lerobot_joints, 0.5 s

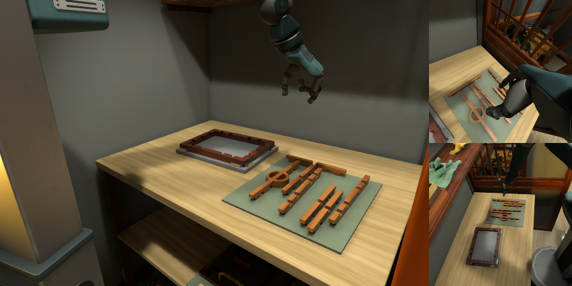R joints 55 55 101 -4 43, 418 -448 299, 32 25 -91, 2 -96 -26, 36, tips 15 12 125, 15 82 126, 6 44 74. Torso joints 976. Base. Camera -347 -526 452, 86 37 -36, 38 -92 -3
{"j1.pos": 54.8, "j2.pos": 55.1, "j3.pos": 100.9, "j4.pos": -3.5, "j5.pos": 42.6, "grip.pos": 37, "thumb_x.pos": 15.4, "thumb_y.pos": 12.1, "thumb_z.pos": 124.8, "index_x.pos": 15.5, "index_y.pos": 81.6, "index_z.pos": 125.6, "middle_x.pos": 6.2, "middle_y.pos": 43.7, "middle_z.pos": 74.3, "t1.pos": 976.2, "forward.pos": 0.0, "left.pos": 0.0, "turn_left.pos": 0.0}

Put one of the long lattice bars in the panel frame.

{"j1.pos": 60.8, "j2.pos": 51.2, "j3.pos": 88.8, "j4.pos": 15.1, "j5.pos": 53.5, "grip.pos": 23, "thumb_x.pos": 15.3, "thumb_y.pos": 20.9, "thumb_z.pos": 124.8, "index_x.pos": 15.5, "index_y.pos": 71.9, "index_z.pos": 125.6, "middle_x.pos": 6.2, "middle_y.pos": 43.7, "middle_z.pos": 74.4, "t1.pos": 976.2, "forward.pos": 0.1, "left.pos": 0.0, "turn_left.pos": 0.0}
